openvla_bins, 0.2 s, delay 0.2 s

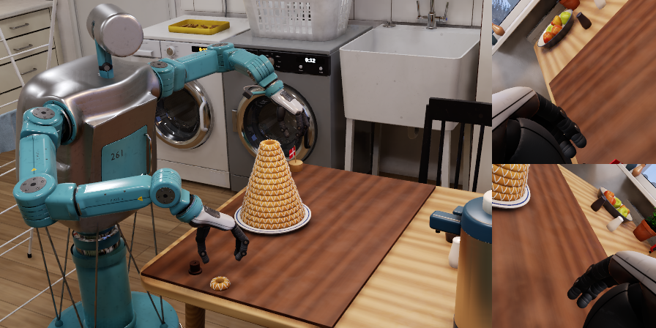R -56 209 1583, 8 92 39, 98 -14 13, 58, tips 15 10 124, 21 83 125, 4 83 125. L 141 -91 2119, 8 90 42, -87 -14 47, 19, tips 15 -30 124, 21 -64 125, 4 -64 125. Base. Camera 881, -5 -92 -39

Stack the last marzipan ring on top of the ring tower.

128 134 128 128 128 128 153 128 128 128 128 128 128 128 128 128 128 128 128 128 128 128 53 128 128 128 128 128 128 128 128 128 128 128 128
